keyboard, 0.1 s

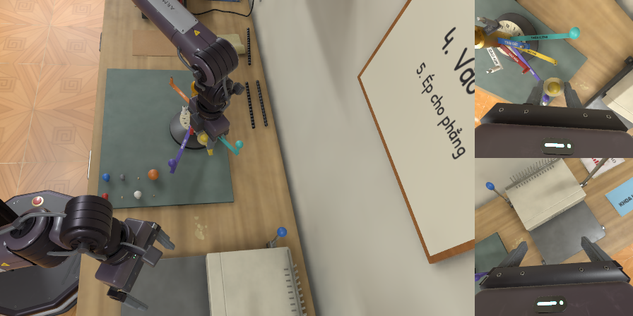R -45 703 141, 45 88 -16, -32 0 -95, 110. L 40 773 509, -1 100 0, 60 0 -80, 41. Base. Camera 984, 14 85 50, 99 -16 0

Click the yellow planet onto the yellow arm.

L> d7 f2 w4 e1 x14
